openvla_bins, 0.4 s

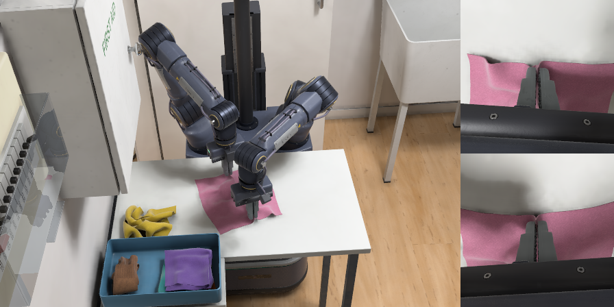R -7 56 1845, 5 75 66, 92 -29 26, 2. L 65 177 1702, 5 75 66, -94 25 -21, 3. Base. Camera 2169, -5 -75 -66

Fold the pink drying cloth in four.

127 115 119 128 129 131 1 130 118 116 128 122 123 0 128 128 128
